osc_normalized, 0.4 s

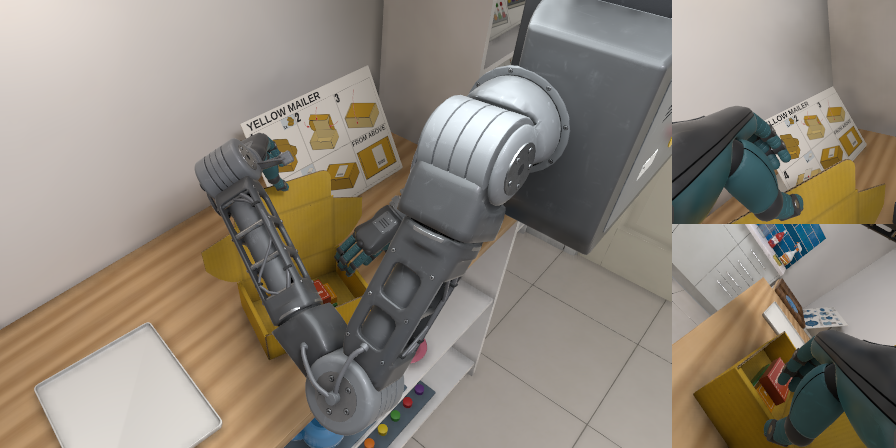R 318 114 967, 35 23 -91, 3 97 26, 43, tips 15 18 124, 21 76 126, 4 76 125, -12 76 122. L 447 195 1183, -1 -50 -87, -83 48 -27, 39, tips 15 -20 124, 21 -74 125, 4 -74 125, -13 -74 121. Base. Camera -186 700 1794, 51 -53 -68, -72 -69 -1

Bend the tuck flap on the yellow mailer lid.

[0.032, -0.008, -0.171, 0.002, 0.002, 0.009, 0.38, 0.000, 0.015, 0.000, 0.000, -0.042, 0.000, 0.000, -0.036, 0.000, 0.000, -0.035, 0.000, -0.003, 0.001, -0.170, 0.006, 0.017, 0.002, 0.46, 0.001, -0.026, 0.000, 0.000, 0.026, 0.000, 0.000, 0.036, 0.000, 0.000, 0.036, 0.000, 0.000, 0.000, 0.000]
